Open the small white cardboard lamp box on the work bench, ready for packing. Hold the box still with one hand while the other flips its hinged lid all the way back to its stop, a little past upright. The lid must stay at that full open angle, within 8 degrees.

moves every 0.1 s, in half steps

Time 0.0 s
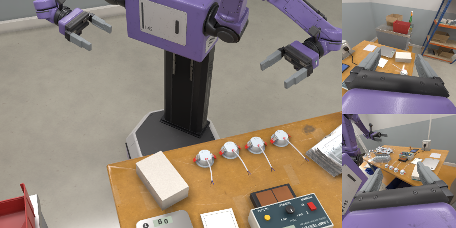C547 R450705523584517448447502415094e385691633 L579705481418524448449510585094e555652534

R500500500500500500493 L500500500500500500496
R505510490501500502500 L490510497502500499500
R509524473499500504485 L476524494503500497492e482504492
R517546447501502508500 L457546486506500494500e466508489
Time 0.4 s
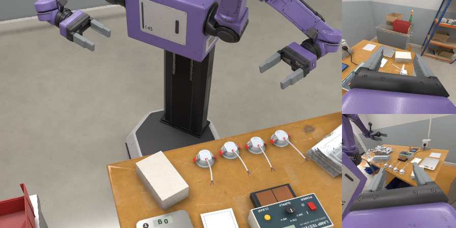C547 R451707521584518448447501415072e385690631 L577707480418525448449510585082e554652533

R524568421502504512485 L437568478509498490492e448516479
R532582405502504516500 L423584475510498488500e428528467
R533588398502504518486 L416590473512498487492
R533590398502504518500 L416590473512498487500
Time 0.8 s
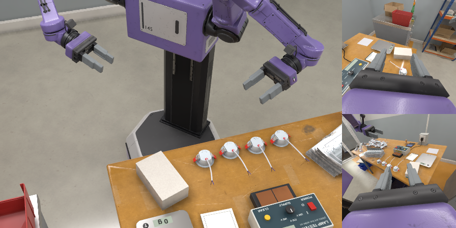C547 R456720505581527447446498416043e386686614 L564721476421534449449508585066e543656529

R533590398502504518485 L416590475512498487493e432532482
R534590400502506516500 L419590476512498487500e443524495
R536590400502506516485 L417590477512498487492e459516504
R536592400502506516500 L419590476512498487500e469510507
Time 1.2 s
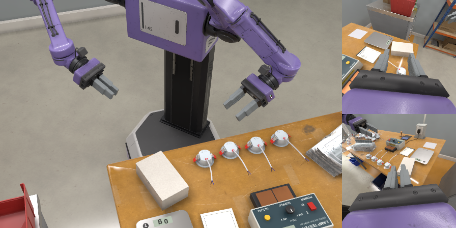C547 R461734490577534446445494417013e391687593 L551735472424542451448506585051e533661526

R535592398501504519487 L418590474512498487493e479506508
R534592400501504519500 L418590474512498487500e489504504
R534590400501506519500 L418590474512498487500e498502501
R535590402502506518500 L418588474510498488500e505502492
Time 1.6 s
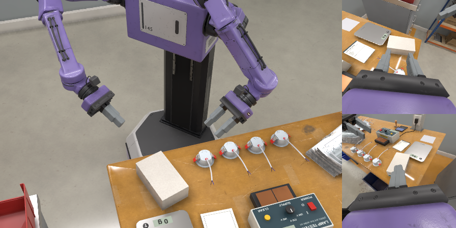C547 R467750472572543446445489418000e401693575 L537751467428551454448503585044e530662527

R536590402502506518500 L420588474510498486500e503508484
R536592402502506518500 L420590474512498485500e497516475
R537594403501506519500 L422590473512498487500e497524469
R535592410500506517500 L425588474512498487500e492530467
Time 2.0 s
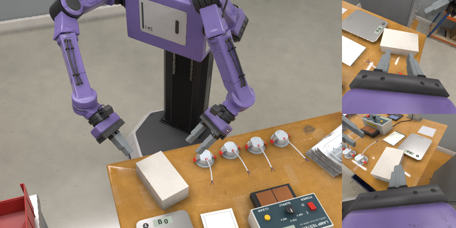C547 R473766455566551445444485419000e417702559 L523767463433560457447502585044e530664523

R536586419500504517500 L431582474511498490500e479538467
R532570437500504513500 L445566478507498491500e471540474
R525552457500504511500 L462550484504498494500e472534482
R514532476 L479528489502498495500
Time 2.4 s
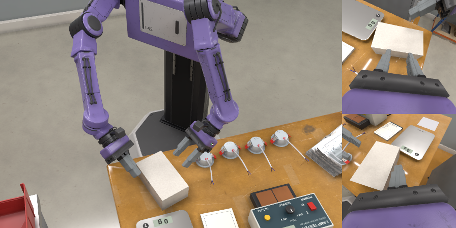C547 R480780443561557444444480419000e433715551 L513781459437566460447500585044e526671518

R507514489
L497502497500500500500
hold
hold
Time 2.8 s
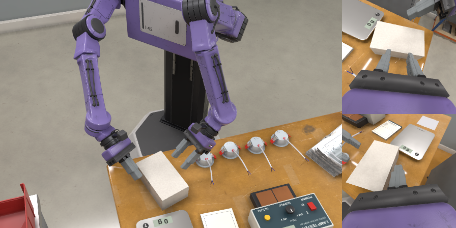C547 R480781442560557443444479420000e435718550 L512782459437567460446500584044e525672517

R499502498 L498500501
R501510497 L496504499
R503522497 L490510497
R509536495 L487518494
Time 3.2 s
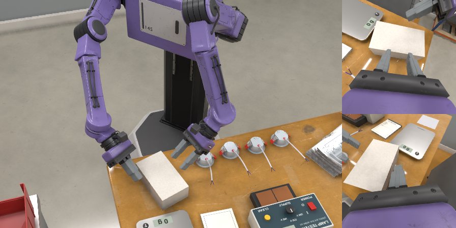C547 R480783442559557443444479420000e436719550 L511783458437567460446500584044e525673517

R512542493501500502500 L486524492
R514538497 L491522493
R513526502 L494518496
R510512505 L497514497
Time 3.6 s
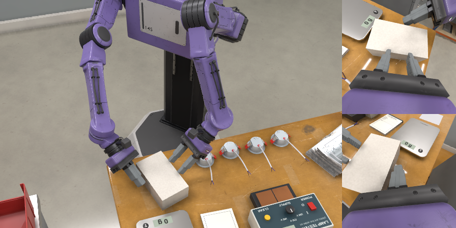C547 R483789441559558444444479420000e440725549 L509786457437567460446500584044e525676514

R510504505 L498514501
R508500505
R508498504
R505494502
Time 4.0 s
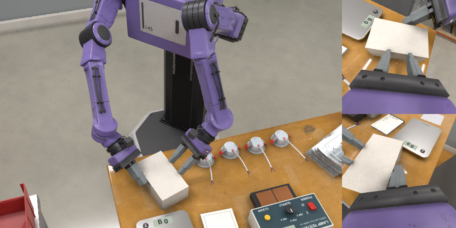C547 R484789442559558443444479420000e439724549 L509787457437566460446500584044e525677513

R504488501 L497508499
R504480501
R505472502
R505468502
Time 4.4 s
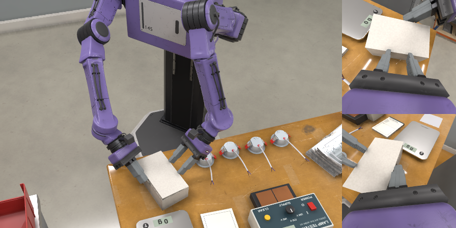C547 R485785443559558443443479420000e438721549 L509787457437566460446500584044e525677513

R505468502 L499506498
R504478501 L500498500
R499488498 L503492501
L511502507e495498504
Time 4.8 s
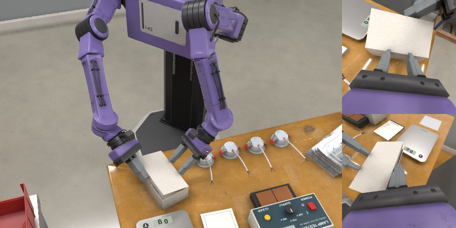C547 R485782443559558443444479420000e437717549 L510787457437566460446500584044e525676513

L517514511
R501500502 L510520509
R503502503 L497512499
R505502502 L492506495
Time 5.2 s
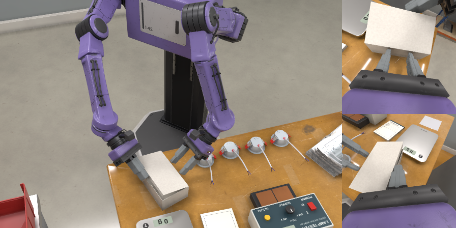C547 R485782443559558444444479420000e437717549 L511789458437567460446500584044e525678512

R503500501
hold
hold
hold
R506486504
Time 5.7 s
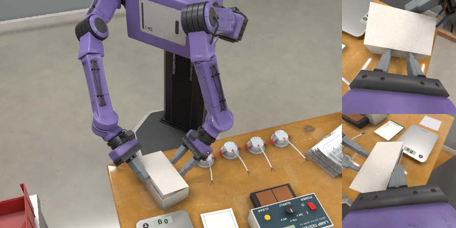C547 R485782443559558443444479420000e437717549 L510789458437567460446500584044e525678512

R512470509
R520450514
R528442518
R538438522
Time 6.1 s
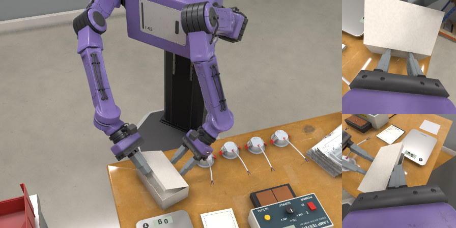C547 R488775445559558443443479420000e436710550 L511789458437567460446500584044e525678512

R546440528
R555446533
R563454539
R569468543 L497500497
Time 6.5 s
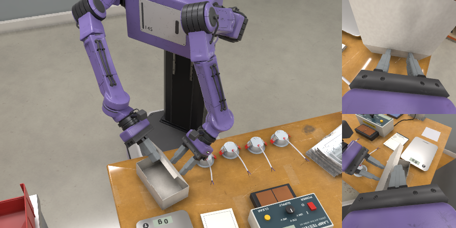C547 R496765450559557443443479420000e437698553 L511789458437567460446500584044e525678512

R571480544 L497502497
R566496540
R557502533 L499504498
R544506527 L499502498
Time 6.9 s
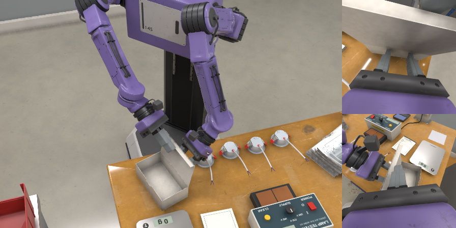C547 R507762457559558443444479420000e440693554 L510790458437567460446500584044e525678512

R532508523 L498502501
R520506514 L498502501
hold
hold
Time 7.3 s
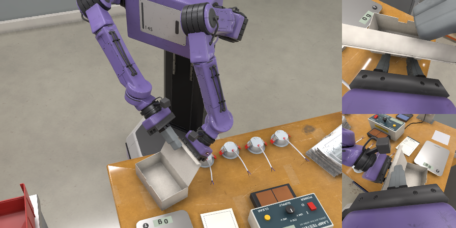C547 R512764459559558443444479420000e442692554 L510790458437567460446500584044e525679512

hold
hold
R480494497 L512492509
R456490495500500500528 L528482518
R420480502 L552464532e518468515
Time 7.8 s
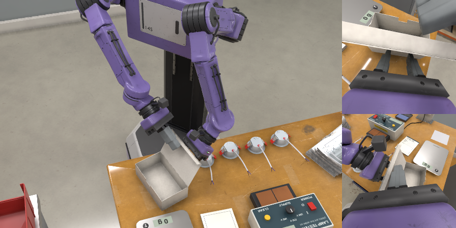C547 R509763459559558443444479420009e440692554 L512789459437567460446500584044e526677512

R397476514500500500540 L569448543500500500521e523456523
R382470532500500500538 L578436550
R384470544500500500540 L576432551500500500540
R403474548500500500528 L564440542500500500529
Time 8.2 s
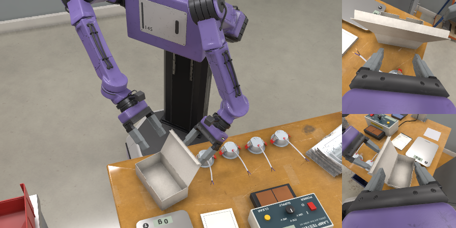C547 R490758463559558443443479420089e425687561 L524779466437567460446500584089e531669517

R427482544 L550454531
R457490528 L528472518
L514488508
hold
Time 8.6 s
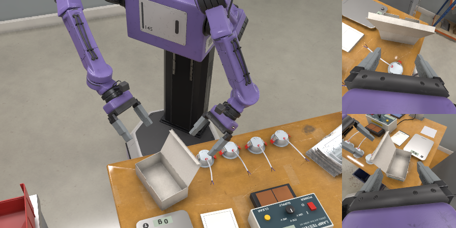C547 R481756469559557443443479420094e417684567 L530773471437567460446500584094e534664521

R500502500
hold
hold
hold
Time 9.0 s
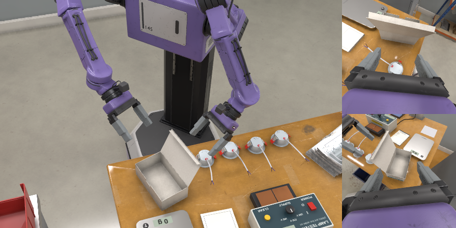C547 R481756469559558443443479420094e417684567 L531773471437567460446500584094e534664521

hold
hold
hold
hold
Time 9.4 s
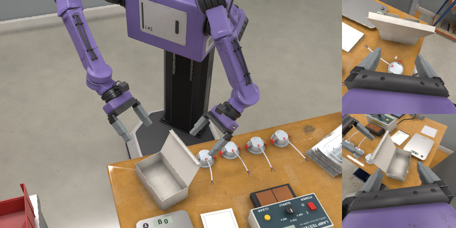C547 R481756469559558443443479420094e417684567 L531773471437567460446500584094e534664521

hold
hold
hold
hold
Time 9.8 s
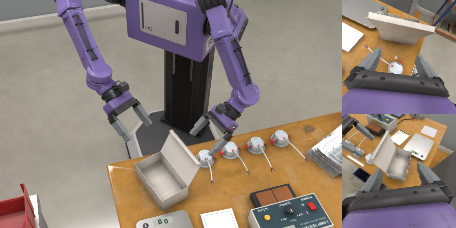C547 R481756469559558443443479420094e417684567 L531773471437567460446500584094e534664521

done
